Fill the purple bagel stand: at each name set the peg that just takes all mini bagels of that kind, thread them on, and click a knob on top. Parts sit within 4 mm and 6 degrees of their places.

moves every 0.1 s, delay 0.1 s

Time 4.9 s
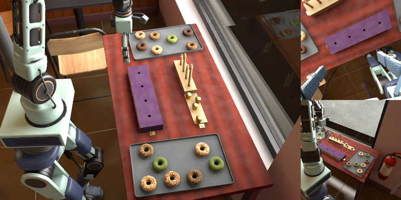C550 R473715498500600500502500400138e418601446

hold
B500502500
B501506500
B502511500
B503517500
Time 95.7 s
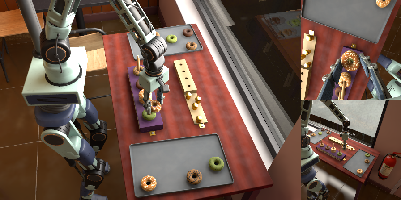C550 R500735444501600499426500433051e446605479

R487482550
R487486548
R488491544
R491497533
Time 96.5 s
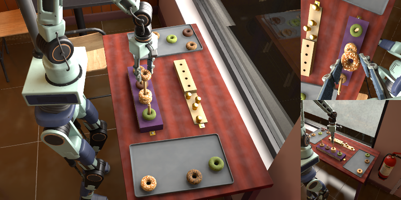C550 R492727476500600500426500433051e426599480

hold
R501506499
R501513499
R500518499
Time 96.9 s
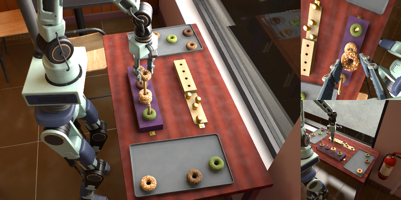C550 R492728476500600500426500433051e427599480

R500521499
R500525500
R500528500
R500530500
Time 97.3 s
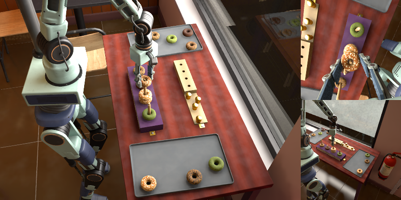C550 R492737476500600500426500433051e434602485

R500531499e527512512
R499524499e521510509
R499516500500500499515
R499507500
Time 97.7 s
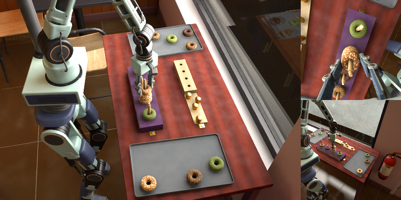C550 R492750475500600500426500433051e446607489

R500502499500500500500
hold
hold
hold
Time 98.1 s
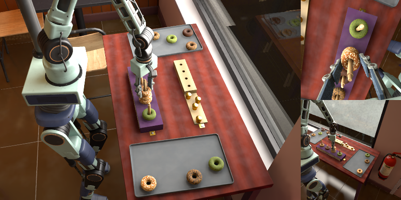C550 R492752475500600500426500433051e447607490

hold
hold
hold
hold
R500491500
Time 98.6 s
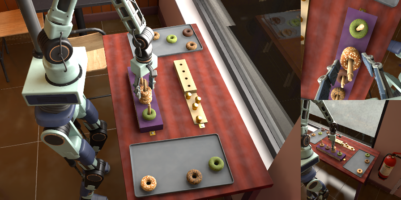C550 R492752475500600500426500433066e447607490

R501480500
R501467497
R500460491500500500504
R501464475500501500500
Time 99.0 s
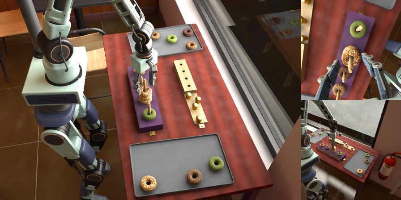C550 R492743475500600500426500433066e440604488

R502472460500502500500
R503483451500503501500
R502491447
R502497446499502500500
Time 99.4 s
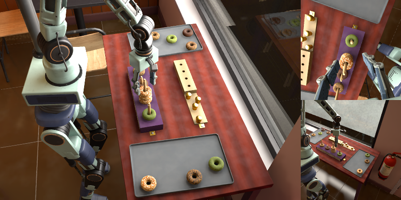C550 R492731459500600501424501435070e432601480

R503502446499503500500
R502510448499503500500
R502516449499503500500
R502519450499503500500
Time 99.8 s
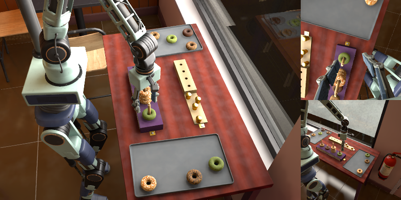C550 R493732436500600500422500438070e441603476

R502520449500503500500
R502520449500503500500
R502520449499503499500e530521474
R503519449499503499500
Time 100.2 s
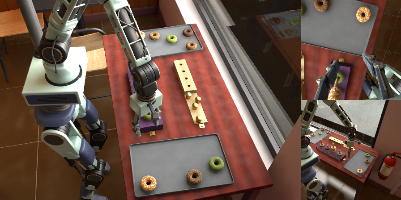C550 R494740414499600501419500441070e456611466

R503519450
R502520449499502499500
R502521451499503499500
R502525458499503500500
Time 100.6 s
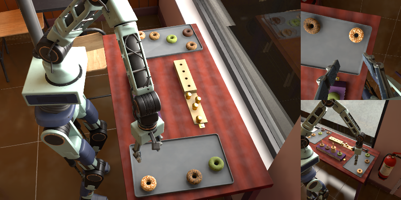C550 R495749392500600501417500444070e467622452

R502530467
R501527481499501499500
R500519493
R500510499
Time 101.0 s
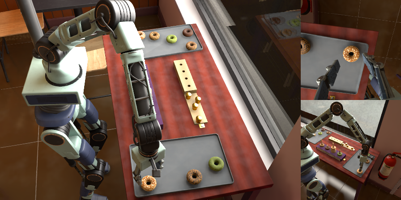C550 R495760377500600501416500446070e472633439

hold
hold
hold
R500505500
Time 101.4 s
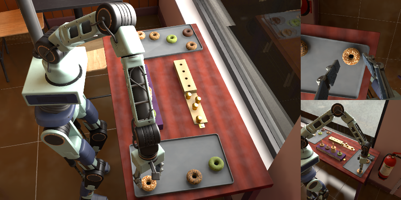C550 R495763377500600500415500447070e473635438

R500511500
R500516500
R500518500
R499517500
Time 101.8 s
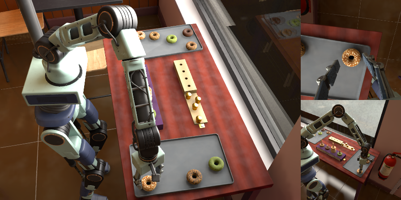C550 R495767377500600500415500447070e474637437

R499513500
hold
R500501500
R500500501500500500480
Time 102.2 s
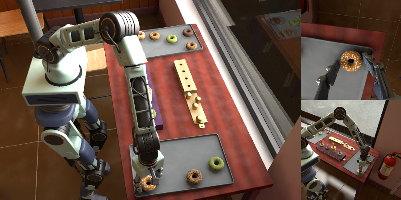C550 R495773377500600500415500447070e475640435

hold
R500500500
hold
hold
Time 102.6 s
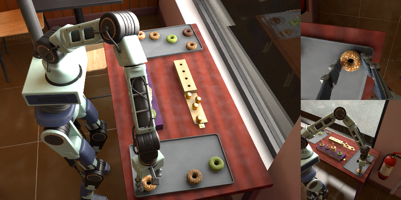C550 R495773377500600500415500447057e475640435

hold
hold
hold
hold
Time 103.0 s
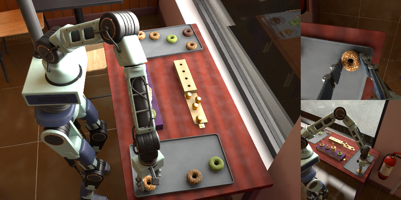C550 R495772377500600500415500447051e475640435

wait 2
R500491500
R500481501
R500469509e495480519
R500462520
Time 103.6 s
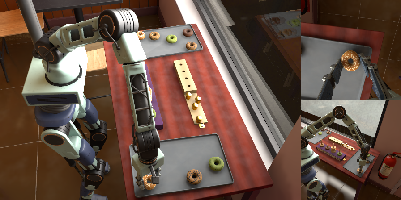C550 R495769377500600500415500447051e474637436

R499466535
R498474546
R498479551
R498480552500500501500
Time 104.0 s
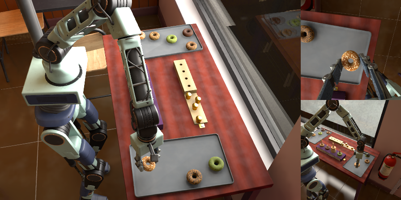C550 R494754391501600500415501447051e469624450

R498480553
R498480552
R498480552
R498479552
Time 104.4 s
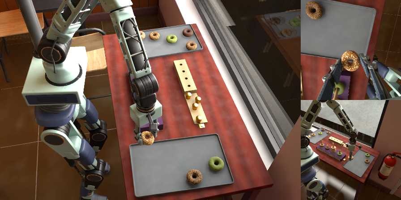C550 R494746414501600499415500447051e460613466

R498479552
R498480551
R498480552
R498480551
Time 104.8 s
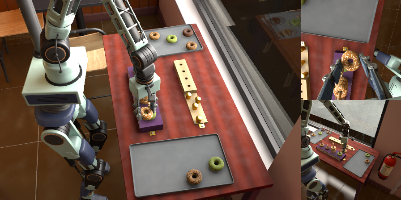C550 R493737437501600499415500447051e445605478

R498480552
R498482552
R498486551
R498491547
